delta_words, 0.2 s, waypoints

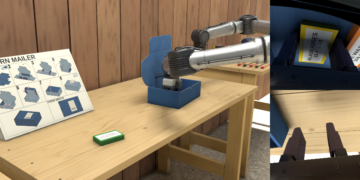R 347 327 1639, 0 100 0, 55 0 83, 40. L 178 432 1428, 0 100 1, 55 -1 83, 60. Camera 451, 0 26 96, 100 0 0

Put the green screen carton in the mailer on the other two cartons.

L up 13
